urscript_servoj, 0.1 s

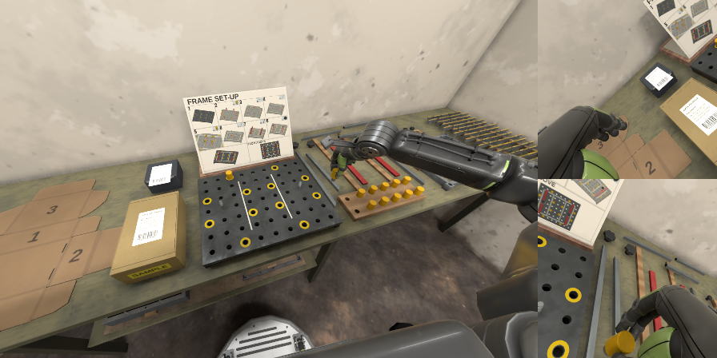R joints 87 68 -87 113 57 -72 64, 503 -320 975, 0 0 -100, 97 -24 -1, 17, tips 15 31 124, 24 64 125, 6 62 125, -10 42 57, -22 42 51. L joints 74 107 -34 120 104 -87 20, 302 430 1179, 0 0 -100, -100 0 0, 96, tips 15 12 123, 21 -106 124, 4 -106 125, -13 -107 122, -28 -104 102. Torso joints 417. Base. Head -10 45. Camera 101 -14 1389, 70 -12 -71, -18 -98 0
servoj([1.5189, 1.1846, -1.5224, 1.9762, 0.9862, -1.2616, 1.1183]) # right
rq_move(210) # right
set_thumb([0.015, 0.031, 0.124]) # right
set_index([0.024, 0.064, 0.125]) # right
set_middle([0.006, 0.062, 0.125]) # right
set_ring([-0.010, 0.042, 0.057]) # right
set_little([-0.022, 0.042, 0.051]) # right
servoj([1.2844, 1.8745, -0.5894, 2.0997, 1.8146, -1.5104, 0.3452]) # left
rq_move(0) # left
set_thumb([0.015, 0.012, 0.123]) # left
set_index([0.021, -0.106, 0.124]) # left
set_middle([0.004, -0.106, 0.125]) # left
set_ring([-0.013, -0.107, 0.122]) # left
set_little([-0.028, -0.104, 0.102]) # left
set_torso([0.417])
set_base([0.000, 0.000, 0.0000])
set_head([-0.1762, 0.7841])

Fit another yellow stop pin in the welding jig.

servoj([1.5121, 1.0326, -1.5098, 1.8439, 0.9965, -1.2333, 1.0533]) # right
rq_move(248) # right
set_thumb([0.017, 0.045, 0.120]) # right
set_index([0.022, 0.054, 0.122]) # right
set_middle([0.006, 0.057, 0.122]) # right
set_ring([-0.011, 0.042, 0.057]) # right
set_little([-0.021, 0.041, 0.051]) # right
servoj([1.2852, 1.8756, -0.5909, 2.0999, 1.8152, -1.5088, 0.3446]) # left
set_base([0.000, 0.000, 0.0002])
set_head([-0.1751, 0.7843])
